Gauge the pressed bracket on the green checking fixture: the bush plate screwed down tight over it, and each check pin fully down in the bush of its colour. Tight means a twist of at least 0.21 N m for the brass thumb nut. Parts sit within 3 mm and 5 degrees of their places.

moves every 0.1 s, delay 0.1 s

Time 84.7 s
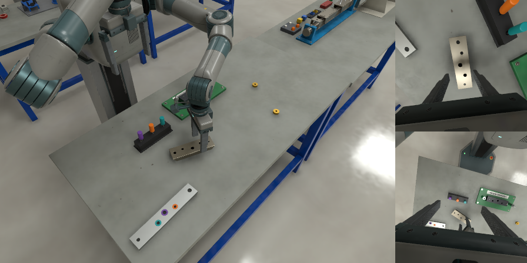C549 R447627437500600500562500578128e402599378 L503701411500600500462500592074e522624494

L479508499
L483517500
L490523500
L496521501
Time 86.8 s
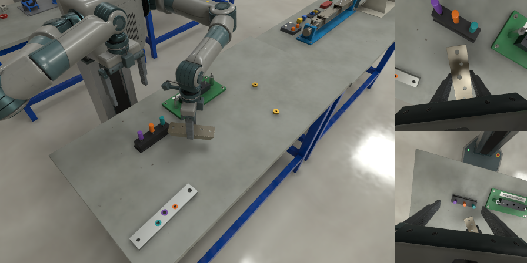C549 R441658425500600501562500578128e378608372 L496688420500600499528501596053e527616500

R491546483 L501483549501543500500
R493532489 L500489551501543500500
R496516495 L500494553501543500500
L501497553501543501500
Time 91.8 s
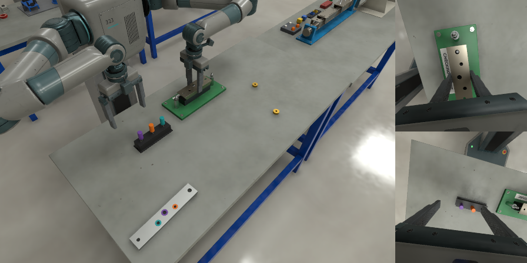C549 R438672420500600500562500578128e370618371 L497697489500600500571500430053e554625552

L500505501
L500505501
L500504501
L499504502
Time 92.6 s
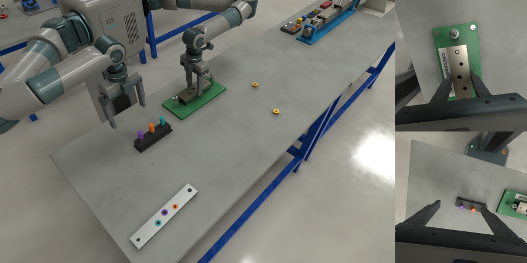C549 R438672420500600500562500578128e370618371 L497702489500600500571500430053e554628552

hold
hold
hold
hold
L500500501500501500514
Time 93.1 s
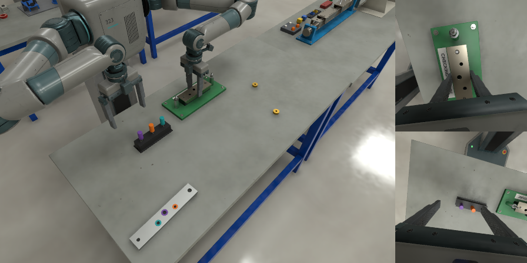C549 R438672420500600500562500578128e370618371 L497703489500600500571500430053e554629552

L500500502500501500513
hold
hold
R502500496499503500460 L499494501
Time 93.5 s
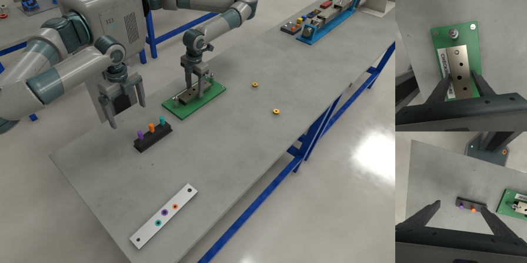C549 R438672420500600500562500578128e370618371 L498703489500600500571500429066e554629552

R506503487499508500460 L499484501
R513508473500517500460 L503476499
R519513459500526500478 L509473498e502480507
R525517448500532500500 L523476493e503482513
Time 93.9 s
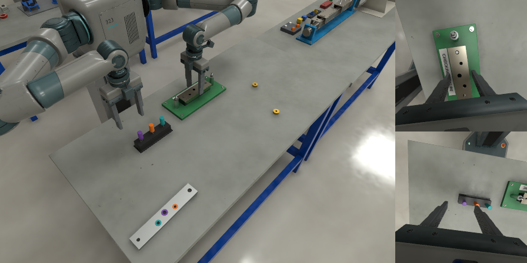C549 R443675411500600500576500565070e369620371 L499696489500600500570500429066e554624553

R528519441499536500500 L541483489e502489516
R529519439499537499500 L556490485e503494520
R529519438499538499500 L564495483
R529519438499538499500 L567497482
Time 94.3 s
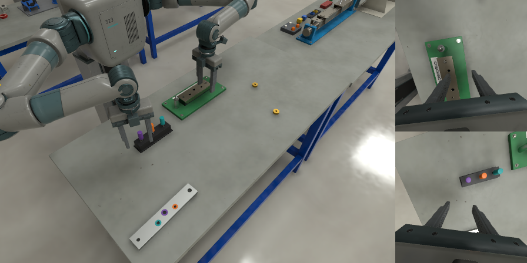C549 R452681392499600501595500531070e370622371 L513692484500600500570501429066e554621558

R529519438498538500500e521506499 L567498482
R529520438498538500500e526504500 L567499482499499499480
R529519438498538499500e531505501 L568499482
R529520440498537499500 L568500482
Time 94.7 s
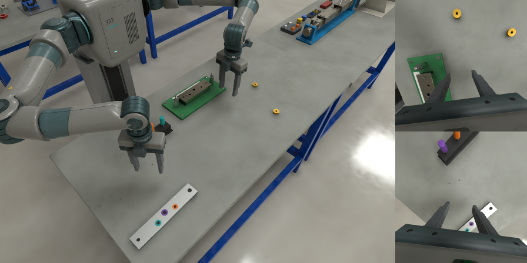C549 R462689369499600501599501484070e376625371 L538692477499600500571501429051e555621561

R527521443498536499500 L568499481
R523521451498532499500 L567500481
R518520461498526499500 L567501481e496500471
R513517473498518499500e526509504 L564504482
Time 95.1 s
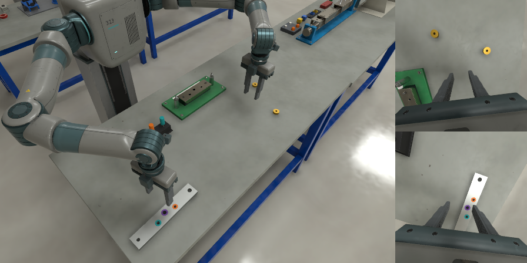C549 R472697349499600501583501444070e388628372 L563692470499600500571501430046e554622556

R508515484499511499500 L561508483
R504513493 L551515486
R502506497499502499500 L539517489
R501502500 L524519493
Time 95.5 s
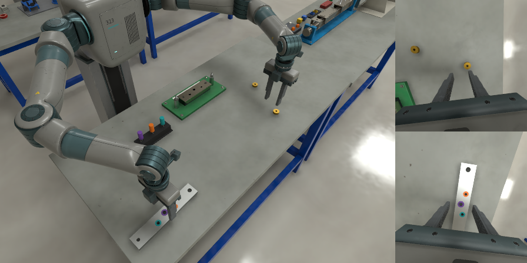C549 R474702343500600501574501433070e394631373 L584695464499600500571501430046e552625545

L512518497
L505514499
L501509500
hold
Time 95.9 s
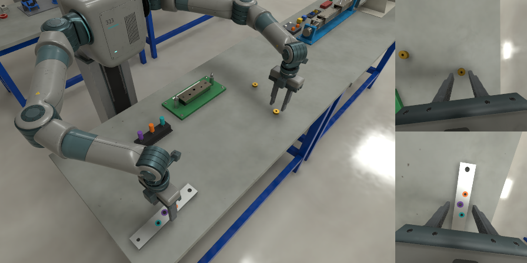C549 R475703343500600500574500433070e394631373 L589702463500600500571500430046e550629539

L499501501
hold
hold
R500508501
R500516500
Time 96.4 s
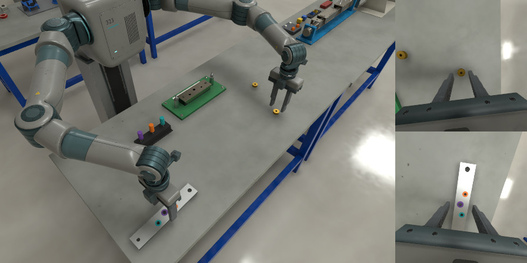C549 R475703343500600500574500433070e394632373 L589703463500600500571500430046e550629539

R500521500
R500518500
R500511501
hold
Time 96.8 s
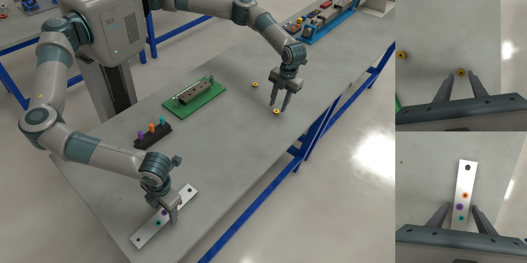C549 R475710343500600500574500433070e395635373 L589703462500600500571500430046e550629539

hold
R500498501500501500466
hold
hold
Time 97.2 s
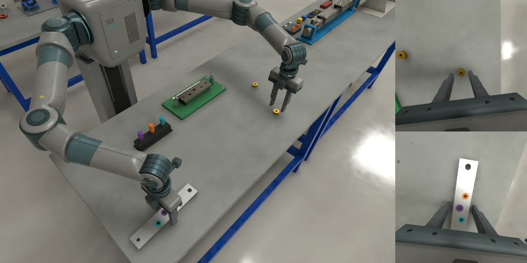C549 R475711343500600500574500433048e395635374 L589702463500600500571500430046e550629539

hold
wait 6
R499486502
R500471503
R501451509
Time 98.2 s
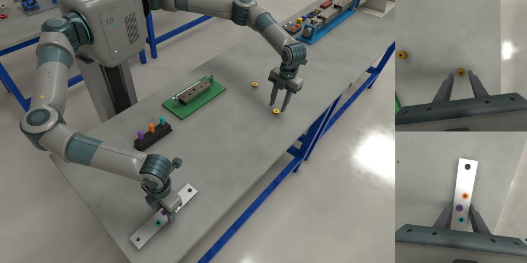C549 R475709343500600500574500432048e395634373 L589703462500600500571500430046e550629539

R502438518
R504436534
R507444548
R509461562
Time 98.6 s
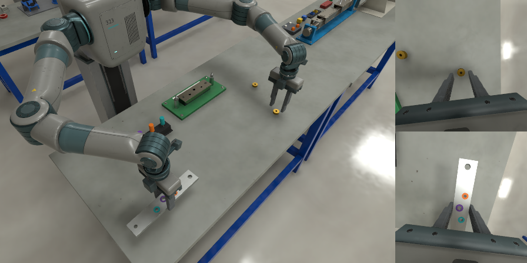C549 R476689350501600500574499432048e393625373 L589702463500600500571500430046e550629539

R511476570500501501500
R511488576
R512494578e518496504
R512497579501500500500
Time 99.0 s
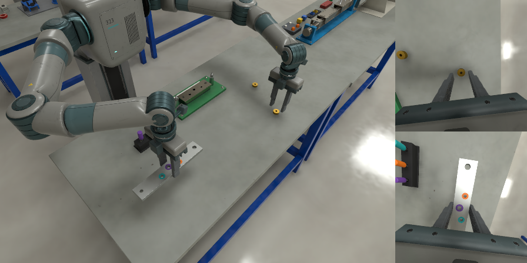C549 R480681375500600499573499432048e396622373 L589703463500600500571500430046e550629539

R511498578
R511499578
R511499578
R512499579501501500500
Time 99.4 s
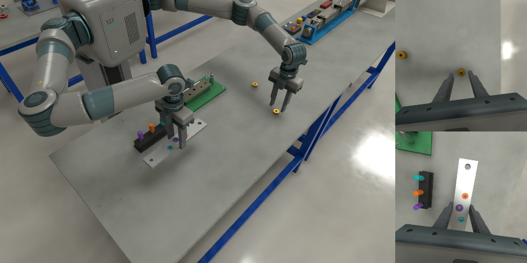C549 R484681399500600499573499431048e403621375 L589703463500600500571500430046e550629539

R512499579
R512499578
R511498578
R511498577e550497527
